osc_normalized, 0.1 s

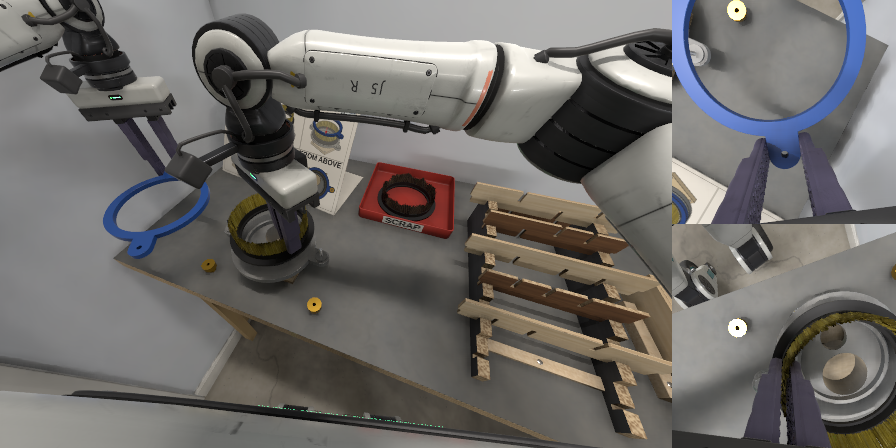R 371 106 132, -1 -1 -100, 68 74 -2, 6. L 525 399 157, 0 0 -100, -30 95 0, 32. Base. Head 5 49. Camera 148 7 447, 65 6 -76, 9 -100 0

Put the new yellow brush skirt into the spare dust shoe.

[0.000, 0.003, -0.040, 0.000, 0.000, 0.000, 1.00, 0.000, 0.000, 0.000, 0.000, 0.000, 0.000, 1.00, 0.000, 0.000, 0.000, 0.000, 0.000]
